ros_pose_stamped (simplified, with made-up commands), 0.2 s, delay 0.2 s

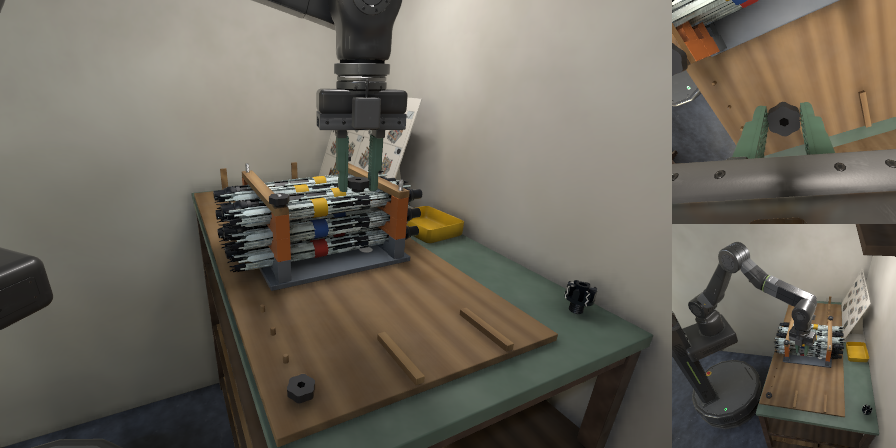R 335 -576 203, -1 0 -100, 49 -87 -1, 31. Base. Camera -151 -734 343, 87 34 -37, 37 -93 1
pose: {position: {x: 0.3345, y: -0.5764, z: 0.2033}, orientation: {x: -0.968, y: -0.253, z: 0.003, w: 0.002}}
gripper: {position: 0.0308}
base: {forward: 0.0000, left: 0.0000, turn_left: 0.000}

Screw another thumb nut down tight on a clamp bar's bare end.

pose: {position: {x: 0.4402, y: -0.5975, z: 0.2027}, orientation: {x: -0.779, y: -0.627, z: 0.000, w: -0.002}}
gripper: {position: 0.0208}
base: {forward: 0.0000, left: 0.0001, turn_left: 0.000}
